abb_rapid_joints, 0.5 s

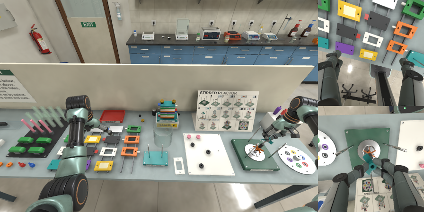R joints 20 62 52 60 -92 -109, 405 -694 188, 0 8 -100, 23 97 8, 7, tips 0 -12 145, 12 12 146, -12 12 146. L joints 39 -2 73 -2 -112 91, 603 217 203, 0 0 -100, 0 -100 0, 126, tips 0 75 145, 12 -74 147, -12 -74 147. Torso joints 813. Base. Head -12 42. Camera 136 -20 795, 72 -16 -67, -21 -98 0
T_ROB_R: MoveAbsJ [19.8,61.6,51.9,59.9,-91.8,-109.5], vmax, fine, tool0;
T_ROB_R: g_MoveTo 7.1;
T_ROB_R: Set_thumb [0.0,-12.2,144.6];
T_ROB_R: Set_index [11.5,12.1,146.3];
T_ROB_R: Set_middle [-11.5,11.9,145.9];
T_ROB_L: MoveAbsJ [39.2,-2.4,73.0,-1.8,-111.8,90.8], vmax, fine, tool0;
T_ROB_L: g_MoveTo 126.1;
T_ROB_L: Set_thumb [0.0,75.1,145.4];
T_ROB_L: Set_index [11.5,-74.1,146.5];
T_ROB_L: Set_middle [-11.5,-74.1,146.5];
Set_torso [812.9];
Set_base [0.0,0.0,0.0];
Set_head [-12.4,42.2];

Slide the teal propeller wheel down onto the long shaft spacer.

T_ROB_R: MoveAbsJ [20.3,60.5,50.5,58.7,-90.9,-110.3], vmax, fine, tool0;
T_ROB_R: g_MoveTo 0.0;
T_ROB_R: Set_thumb [0.0,-5.6,141.7];
T_ROB_R: Set_index [11.5,6.4,144.3];
T_ROB_R: Set_middle [-11.5,7.1,144.0];
Set_base [0.0,0.1,0.0];
